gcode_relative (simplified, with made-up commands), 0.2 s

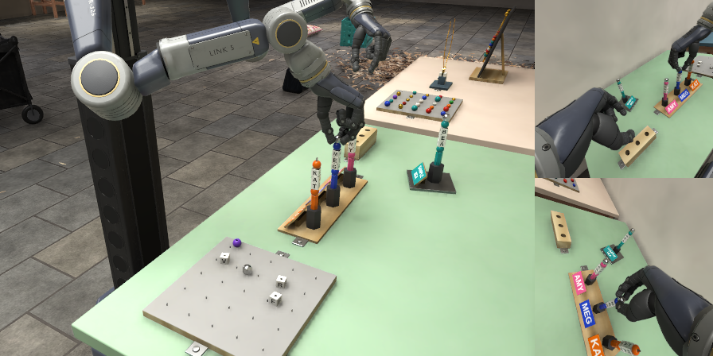R 520 -20 147, 0 0 -100, 74 67 0, 6, tips 15 36 124, 24 56 126, 7 58 125, -10 40 61, -21 39 55. L 451 302 205, 1 -41 -91, -93 33 -15, 18, tips 15 -23 124, 15 -71 126, 6 -43 74, -10 -40 66, -21 -39 59. Base. Camera 824 -792 487, -45 76 -47, 86 51 0

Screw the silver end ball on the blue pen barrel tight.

T1 G91 G1 X-0.3 Y0.2 Z0.8 A-0.2 B-0.2 C-22.8 S0.0
T1 M100 (ring) 0.1 0.0 -1.7
T1 M100 (little) -0.8 0.5 -1.5
T2 G91 G1 X0.0 Y0.0 Z0.0 A0.0 B0.0 C0.0 S18.1
